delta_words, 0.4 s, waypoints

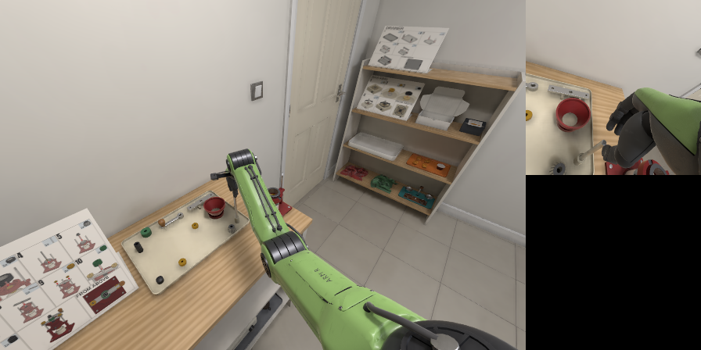R -108 542 611, 0 100 0, -30 0 95, 23, tips 15 28 123, 23 65 124, 6 67 124, -10 40 65. Base. Camera 1581, 0 61 80, 100 0 0

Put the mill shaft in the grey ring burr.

R down 45 near 1 tipaway 0 open 5t500497501i500503501m500501502r500500501 B500500500
